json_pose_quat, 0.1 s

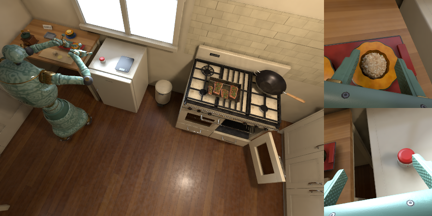R 527 -332 1076, 76 0 -65, 0 -100 0, 110. L 695 -43 951, 69 -31 -66, -42 -91 -1, 60. Base. Camera -561 -1398 2474, 44 8 -90, 26 -96 4
{"right": {"position": [0.527, -0.332, 1.076], "rotation": [0.002, 0.908, 0.002, 0.420], "gripper": 0.110}, "left": {"position": [0.695, -0.043, 0.951], "rotation": [0.086, 0.889, -0.194, 0.405], "gripper": 0.060}, "base": [0.000, 0.000, 0.000]}

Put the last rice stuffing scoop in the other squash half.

{"right": {"position": [0.527, -0.331, 1.076], "rotation": [0.002, 0.907, 0.002, 0.421]}, "left": {"position": [0.672, -0.024, 0.980], "rotation": [0.082, 0.891, -0.187, 0.405], "gripper": 0.063}}
